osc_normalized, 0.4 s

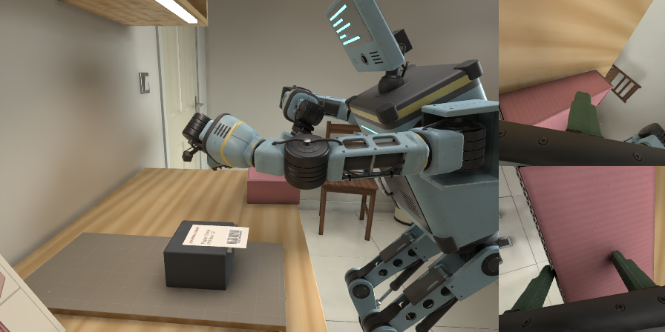R 422 -64 920, 35 2 -94, 93 4 35, 86. L 603 -15 951, -32 -69 -65, 12 -71 69, 0. Base. Camera 503 926 1228, 4 -96 -29, -100 -4 1

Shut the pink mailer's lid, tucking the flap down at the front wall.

[0.172, 0.005, 0.002, 0.000, 0.000, 0.000, -0.56, 0.053, 0.090, 0.116, 0.000, 0.000, 0.000, 1.00, 0.000, 0.000, 0.000]
